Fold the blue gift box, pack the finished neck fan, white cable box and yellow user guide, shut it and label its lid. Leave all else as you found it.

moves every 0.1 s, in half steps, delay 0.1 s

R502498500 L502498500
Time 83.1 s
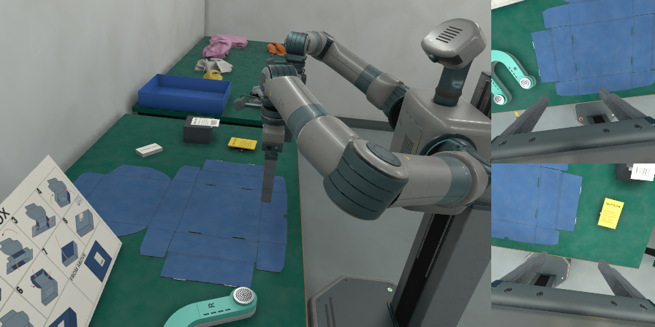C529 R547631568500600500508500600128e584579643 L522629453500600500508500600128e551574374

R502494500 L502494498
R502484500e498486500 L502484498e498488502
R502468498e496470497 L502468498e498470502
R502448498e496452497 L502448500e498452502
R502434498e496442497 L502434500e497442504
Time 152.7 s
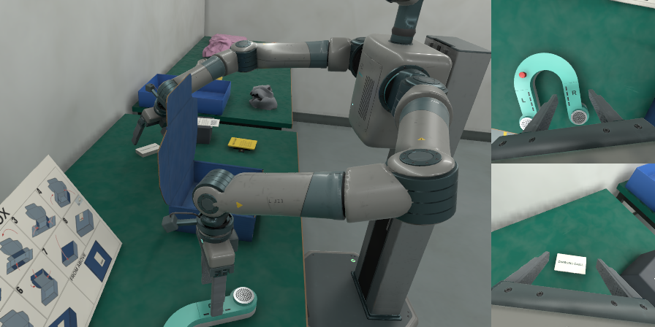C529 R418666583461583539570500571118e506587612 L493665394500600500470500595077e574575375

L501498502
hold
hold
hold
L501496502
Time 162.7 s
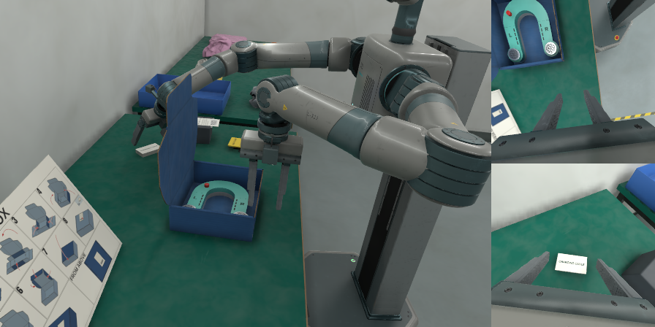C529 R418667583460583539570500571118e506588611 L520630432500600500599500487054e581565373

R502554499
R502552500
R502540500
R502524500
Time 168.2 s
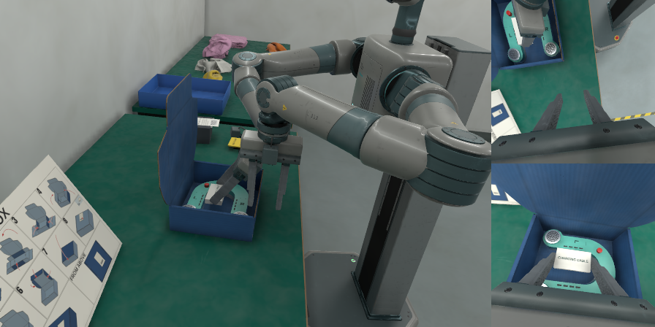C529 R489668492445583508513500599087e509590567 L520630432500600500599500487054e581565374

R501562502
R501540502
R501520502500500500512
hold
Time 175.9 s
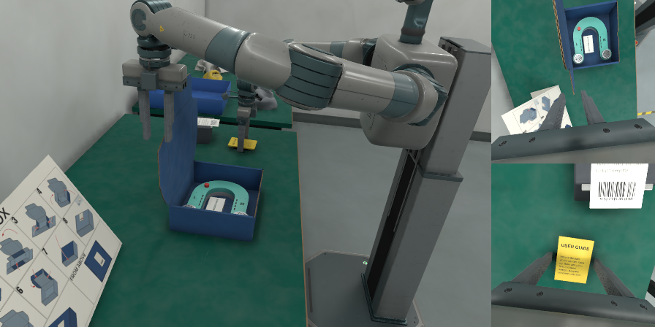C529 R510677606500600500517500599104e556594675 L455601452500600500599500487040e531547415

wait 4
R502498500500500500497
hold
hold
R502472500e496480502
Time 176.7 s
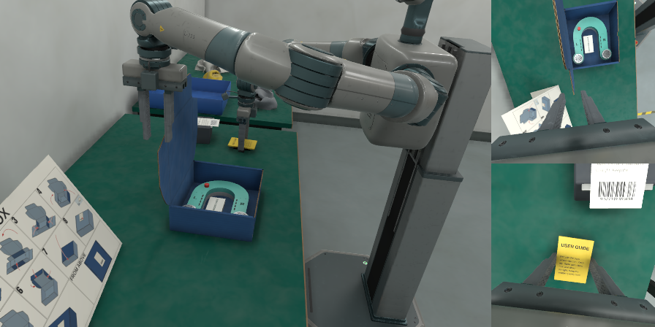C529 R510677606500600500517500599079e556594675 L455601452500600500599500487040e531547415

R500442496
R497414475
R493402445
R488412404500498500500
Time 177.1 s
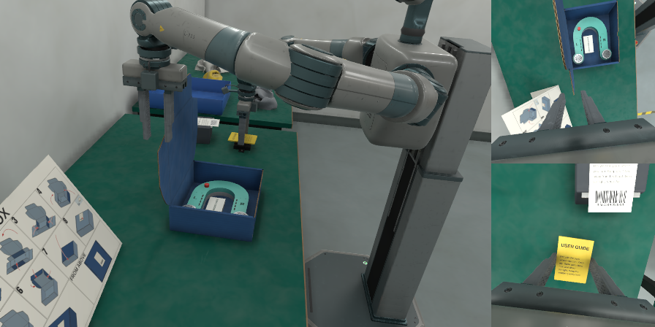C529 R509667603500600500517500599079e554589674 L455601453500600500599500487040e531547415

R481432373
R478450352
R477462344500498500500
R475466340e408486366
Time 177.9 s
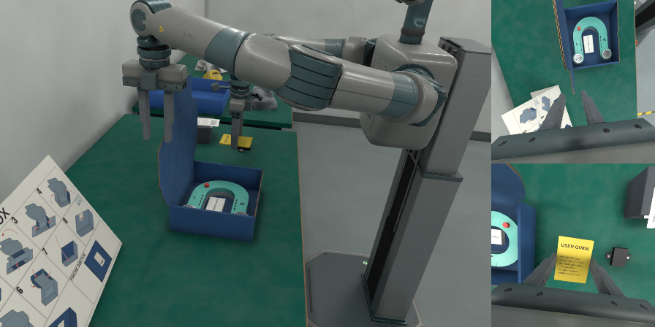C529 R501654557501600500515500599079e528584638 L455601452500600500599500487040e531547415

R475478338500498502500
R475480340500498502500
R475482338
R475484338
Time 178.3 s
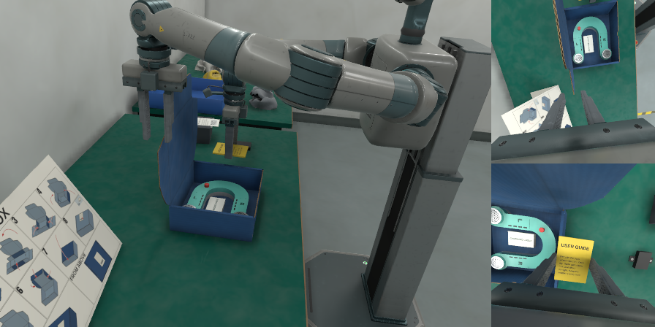C529 R497651532501600501515499599079e521582613 L455601452500600501599500487040e531547415

R475486338498498502500
R477492338
R479498342
R484512365
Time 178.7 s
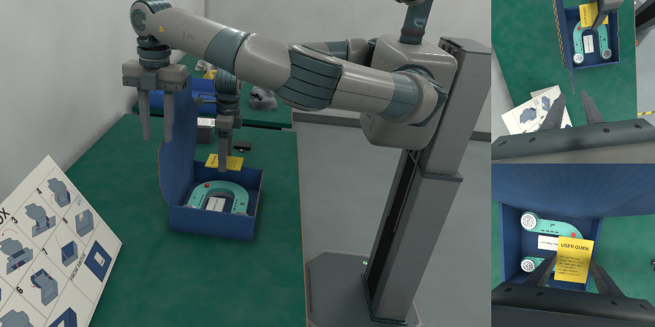C529 R493650507501600500514499599079e520581587 L455601452500600501599500487040e531547415

R489522396
R494522437
hold
R499506492
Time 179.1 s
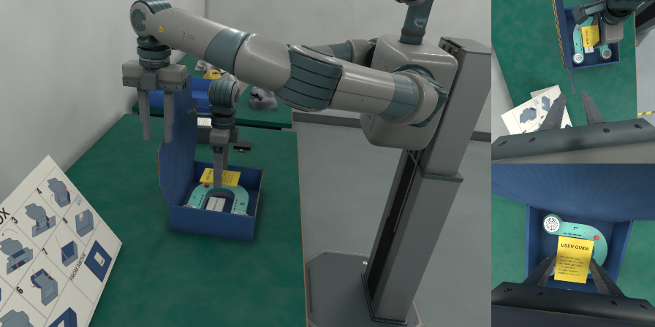C529 R492653493501600500514500599079e522583573 L455601452500600501599500487040e531547415

R502500500500498502500
hold
hold
R500516502
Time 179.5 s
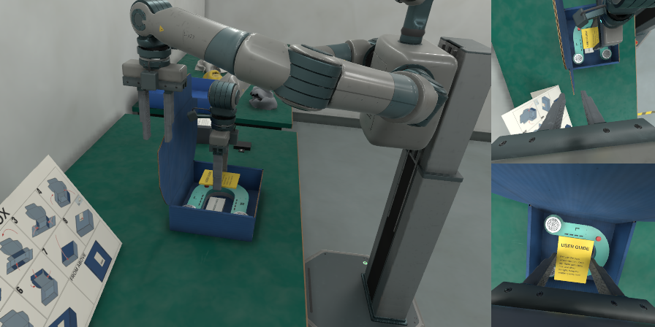C529 R492653493500600500513500599079e522583572 L455601452500600501599500487040e531547415

R498536502
R498562502
R500578502
R502580502
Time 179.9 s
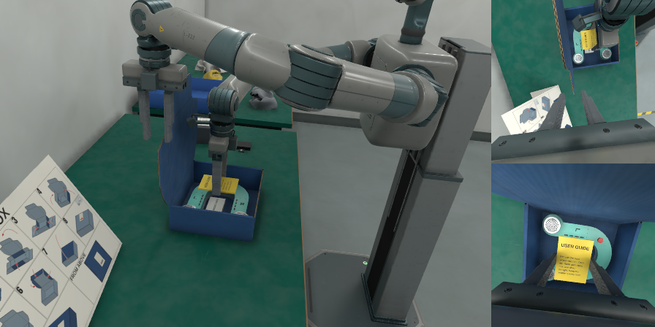C529 R491661493500600500513500599079e523587572 L455601452500600501599500487040e531547415

R502574502
R502558502
R502544502
R502526502
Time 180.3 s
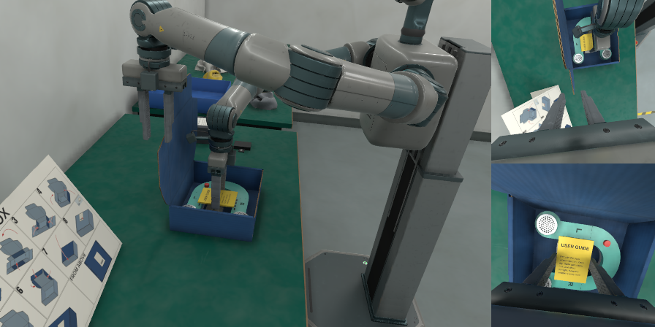C529 R491671493500600500513500599079e524593571 L455601452500600501599500487040e531547415

R502512502500500502513
hold
hold
hold
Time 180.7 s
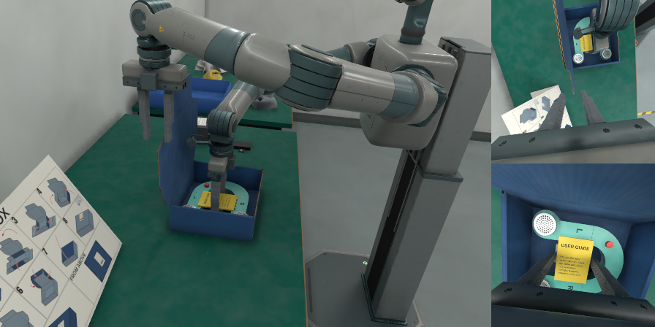C529 R491673493500600500513500599092e524594571 L455601452500600501599500487040e531547415

hold
hold
hold
hold
R503496504
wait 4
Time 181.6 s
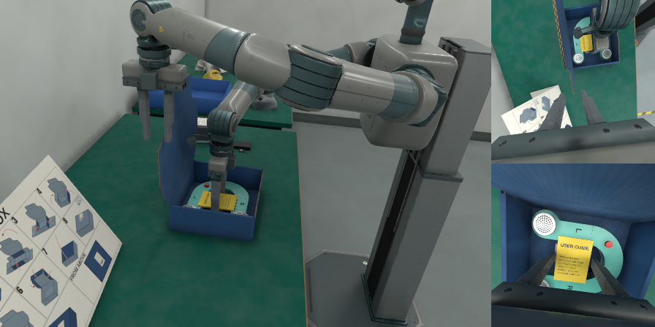C529 R491673493500600500513500599092e524594571 L455601452500600501599500487040e531547415

R502470502
R502440502
R502396502
R503366506498504500460
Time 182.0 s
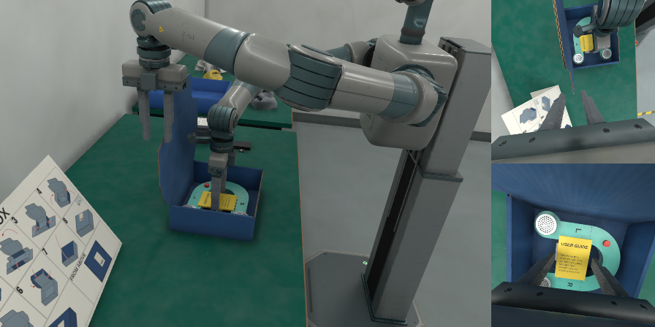C529 R491666493500600500513500599092e523590572 L455601452500600501599500487040e531547415

R509350523496520500460
R515346544494540501460
R520354569492560501481
R520360587492572503500e487438609
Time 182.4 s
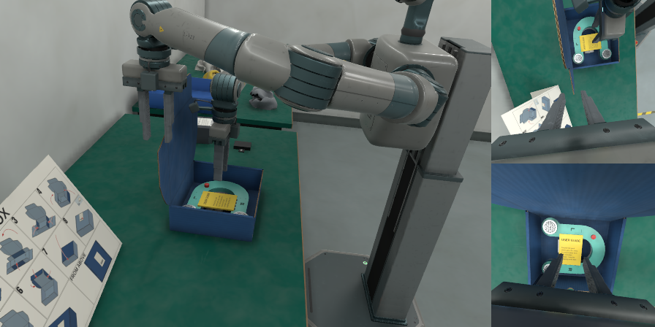C529 R492643498498600497529503596040e520577581 L455601452500600501599500487040e531547415

R516366601492580503500
R511368606494584503500
R503372609496586502500
R494374612498588500500
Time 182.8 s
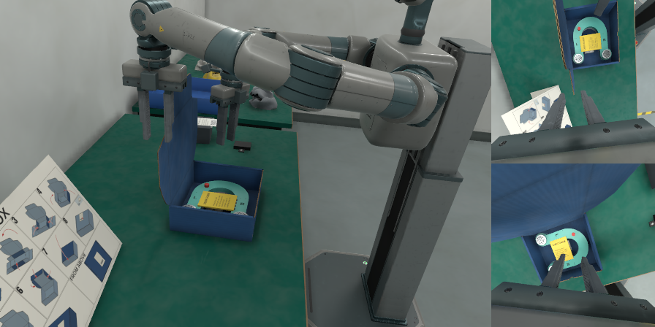C529 R494623514494600495566508575040e519567598 L455601452500600501599500487040e531547415

R482380613498588500500
R468386615500588498500
R450396613500586496500e521418561
R430406610503586494500e523416543
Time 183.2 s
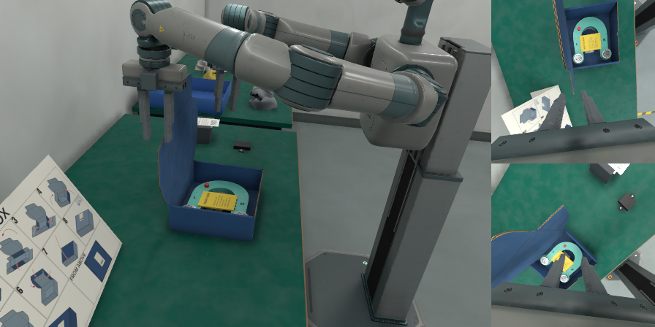C529 R489605531493600497593508537040e522556611 L455601452500600501599500487040e531547415

R405430601503582492500
R389456585501576490500
R396496562501558490500
R419524538501540492500
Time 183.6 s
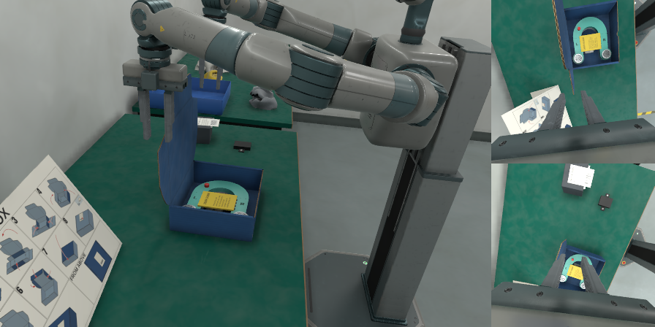C529 R474597544498600499600502496040e524548612 L455601452500600501599500487040e531547415

R451532520
R477522509500510500500
hold
hold
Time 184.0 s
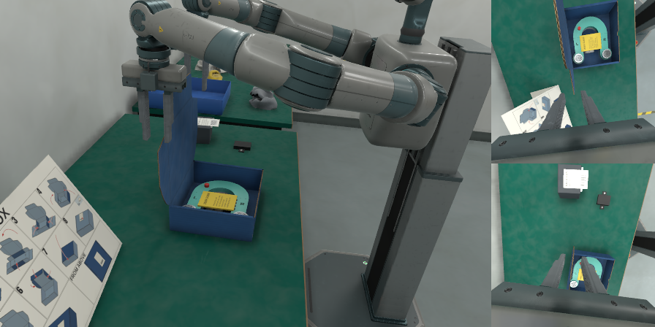C529 R467601547500600500599500487040e523550610 L455601452500600501599500487040e531547415

hold
hold
hold
hold
R504512500 L502510502
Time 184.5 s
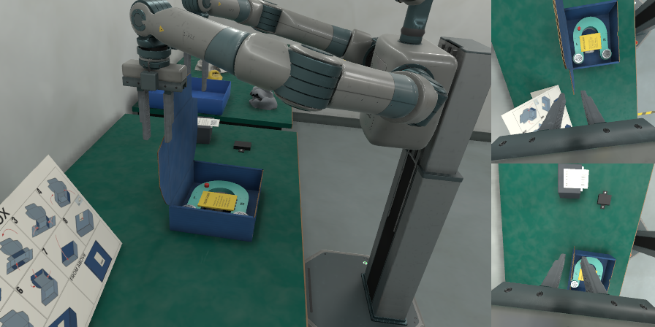C529 R467601547500600500599500487040e523550610 L455601452500600501599500487040e531547415

R506526499 L500526502498500500500
R504544498 L500544500
R504554500 L500554500
R502552502 L502550500
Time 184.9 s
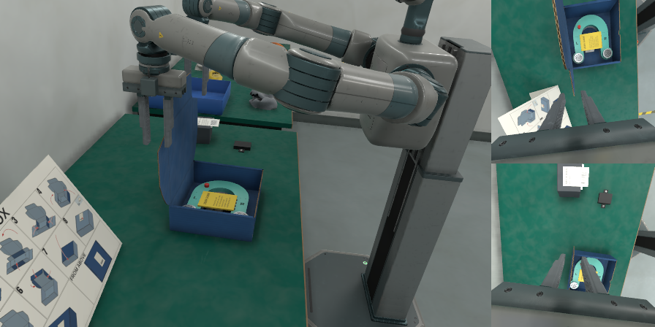C529 R467607546500600500599500487040e522553611 L455607452500600500599500487040e531550414

R504544502500500500500 L502542502
R504526502 L504526502
R504512502500500500460 L504512502500502500460
L504502502
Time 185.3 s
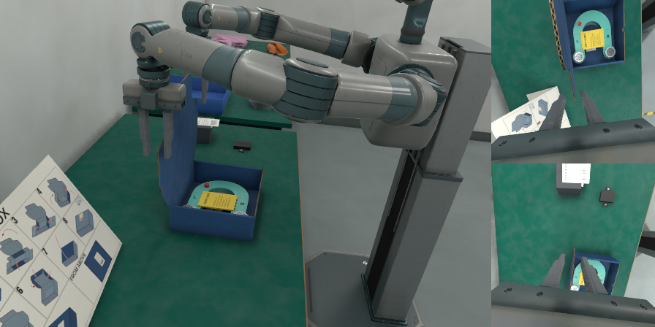C529 R467612546500600500599500487019e521557611 L455613452500600500599500487019e531553413

hold
hold
L502498502500496502500
L510498501500482502500e504496497
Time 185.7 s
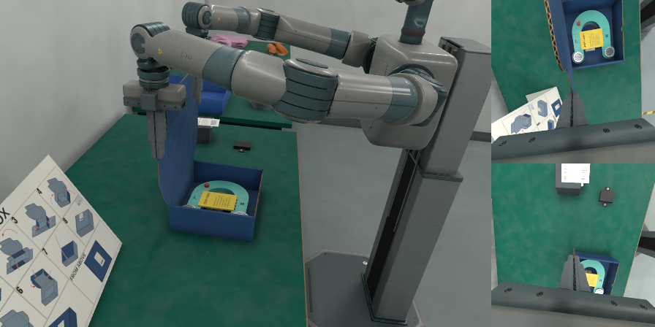C529 R468612546501600500599499487002e521557611 L455613452501600500599499486002e530553414

L520498502500466502500e511492489
L532498504500442502500
L543498507500424502500
L549498514500412502500
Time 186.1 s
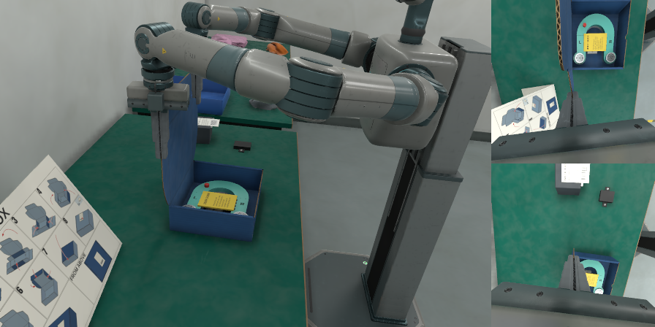C529 R468612546501600500599499487002e521557611 L459613452501600499599499510002e533551411

R502500500500504502500 L552498520500404502500
R510500499500516502500 L549498526502402502500e519494480
R519500496500534502500 L546500532502402502500e516490486
R531500492500556502500 L542500539502402502500
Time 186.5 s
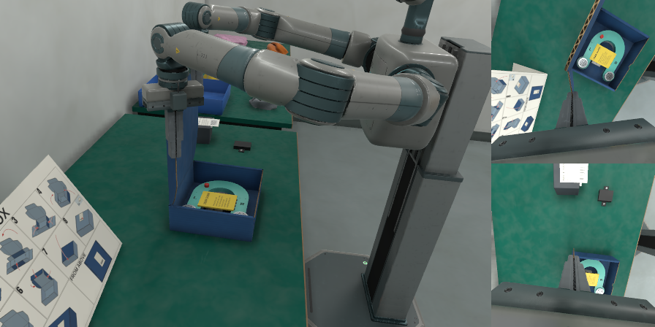C529 R469612546501600500598499480002e521557612 L466612455501600499582500557002e536550407

R540500485500576502500 L537500545502400502500
R545500477500588502500 L530500548502400502500
R546500471500594502500 L526500552502402502500
R543500465500596502500 L518500553502402502500e488484519
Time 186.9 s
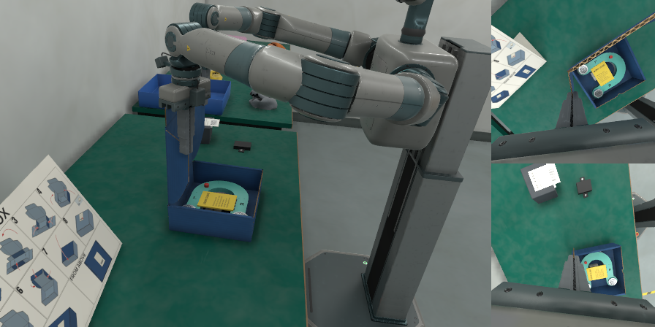C529 R475612544500600500581500442002e522556613 L472612461501600499543500590002e537549407

R539500460500598502500 L511500556500402502500
R534500456500598502500 L503500555500402502500
R528500451500598502500 L499500556500402502500
R520500448500596502500 L492498553500402502500
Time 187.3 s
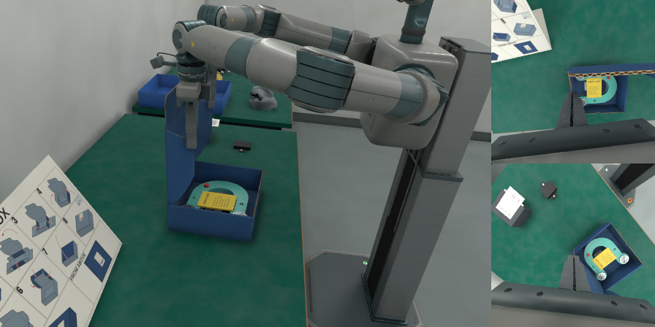C529 R480612537500600500542500409002e522554610 L473613470501600500493501600002e534546411

R514500447500596502500 L484498552500402502500e473484543
R507500446500596502500 L478498550500402502500e472482547
R501500446500596502500 L472500545500404502500e472482549
R492500447500598502500 L471500537500414502500
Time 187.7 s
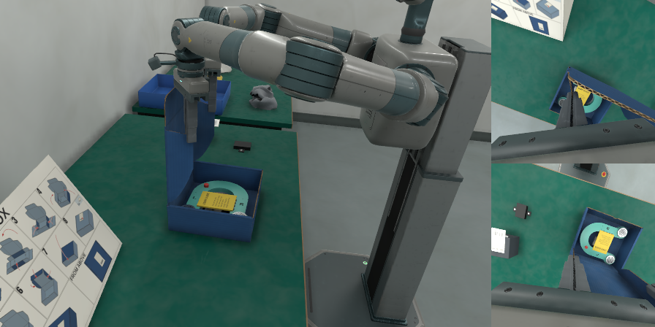C529 R481612529501600500491500400002e521552603 L470613478501600500445501583002e530543418

R486500448500598502500 L475500527500428502500
R480500451500598502500 L482500516500452502500
R473500454500598502500 L491496507500476502510
R469502460502596502500 L502486496500502502500
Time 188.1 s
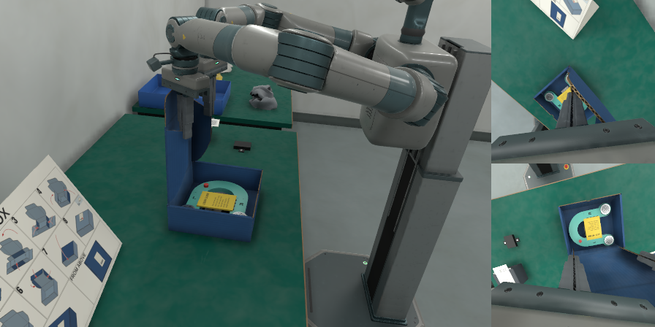C529 R478612521501600500443500418002e522551594 L467613481501600500422501563012e528542422

R464500463502594502500 L511468489502520502500
R467500472502584504500 L519444474508524501500
R470500480502568504500 L521428456514514498500
R481500488502544504500 L512438431523488495500e543502441
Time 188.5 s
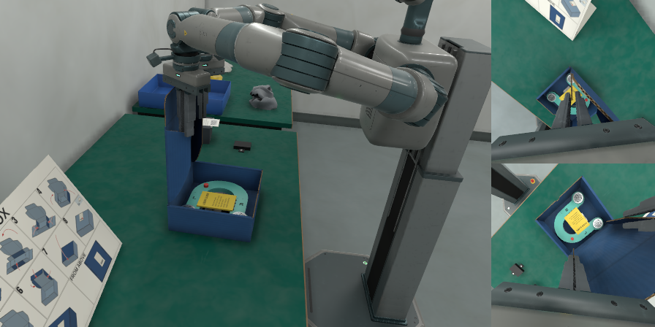C529 R473612516501600500412501452002e522551585 L469606478500600503428498570012e531541418

R491498495502522502510 L501460409529464489500e544518435
R504486502502496502500 L490484398532444486500e544528435
R513470510500478502500 L480496397534436484500
R525446525492476503500 L469510410535434480500
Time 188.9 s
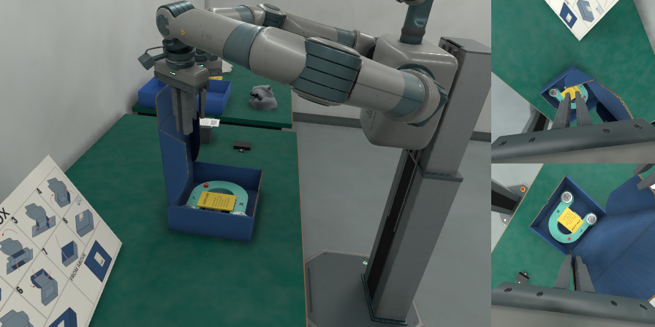C529 R472611515500600500410501457012e523550584 L468602463504598520414493551012e539544407

R533430544484484502500 L459518426535436478540
R532438570474510501500 L456524446531444478540
R525460594468536498500 L458524465524454483533
R517484607465556494500 L472518479516470488500
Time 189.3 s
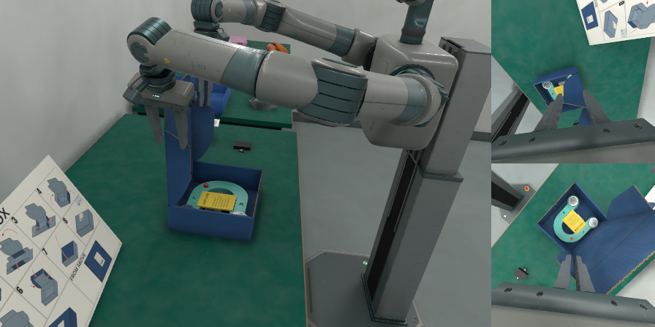C529 R476602523499599490410494457012e523546602 L461605453506592538402498521053e539551404

R511496610463564491500 L485510490
R498510600459566487500
R483518589459564487540e527550638
R473526569463558485540
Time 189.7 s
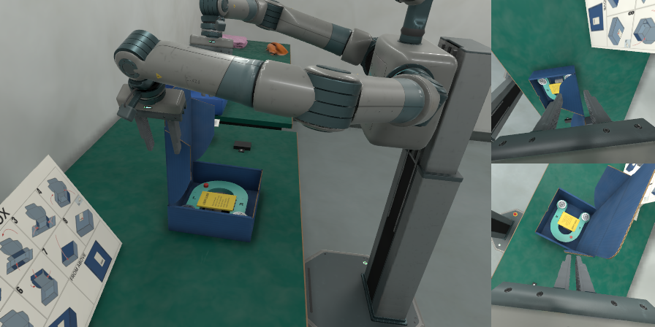C529 R476603539496595470401494492024e526551629 L459607451506590542401500514054e539552404

R471526553469546486530
R480518532479530491500
R490508517489516495500
R497500508
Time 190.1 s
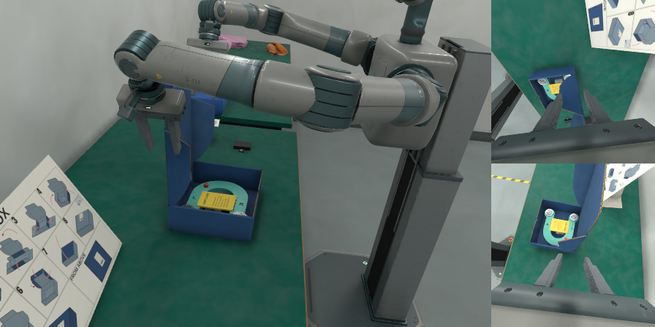C529 R472607546495591458401500513054e529557639 L459607451506591542401500514054e539553404

hold
hold
hold
hold
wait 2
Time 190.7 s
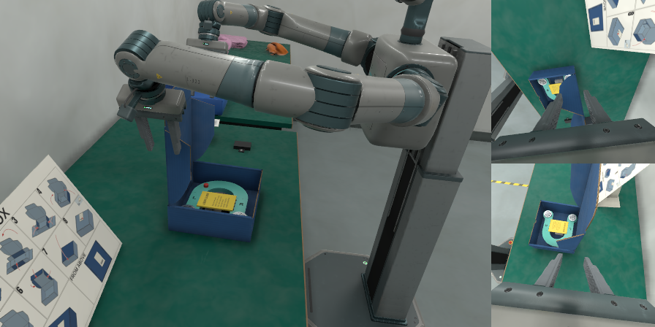C529 R472607546495591458401500513054e529557639 L459607451506591542401500514054e539553404

hold
L504496502
L503496504
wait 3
R502514496 L503512510
R501530488 L504526519
R498544469 L506540537
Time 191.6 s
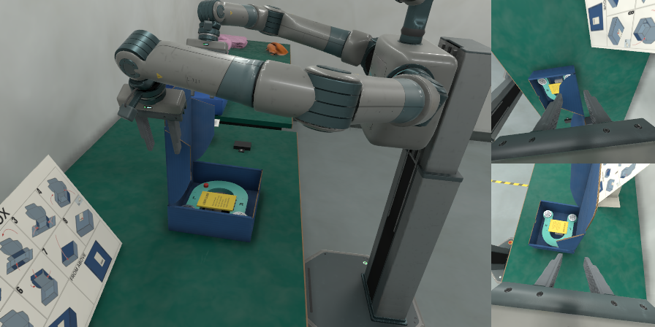C529 R472608545495591458401500513054e529558639 L459608452506591542401500514054e538553404

R496544453500502500500 L506544553e484512512
R494532437 L508532567
R493518429 L511518578
R493506423500500502500 L514504584
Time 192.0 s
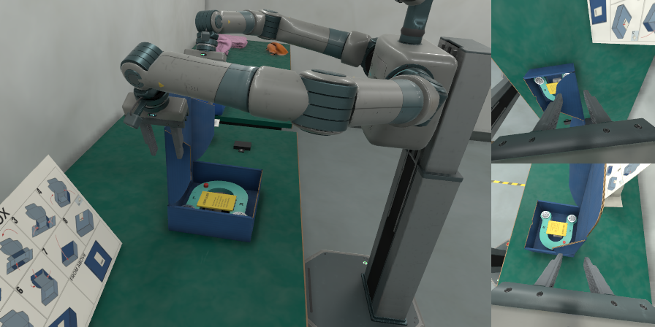C529 R471614537495591458401501514054e526561632 L460614461506591542401500514054e537554405

R491500422 L516500585
R491498422 L514498582
R489496426 L513496578e479488528
R493496443 L510494564e481492524
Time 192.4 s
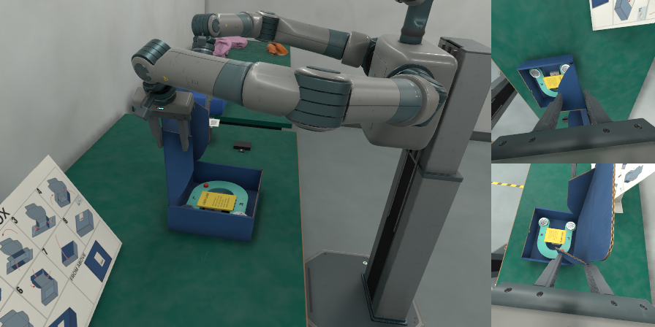C529 R469614525495591459401500514054e523560621 L461614473506591542401500514054e535553408

R494496463 L507494545e483496520
R486496482 L493496525e479500524
R476496495 L480498516500500500500
R478498501 L479498509
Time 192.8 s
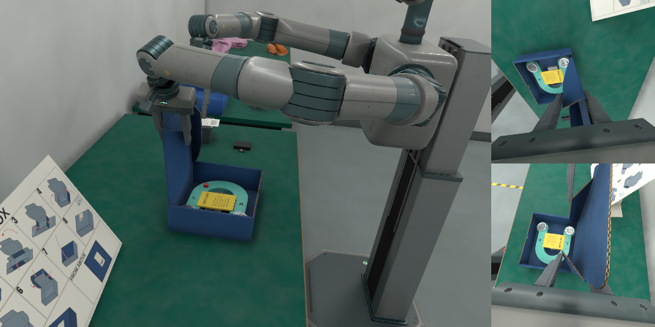C529 R467614520494591459401500514054e522560616 L461614479506591542401500514054e533552411

hold
hold
R500498502500500500490 L500498502500500502490
R502498502500502502490 L502498502500500502490
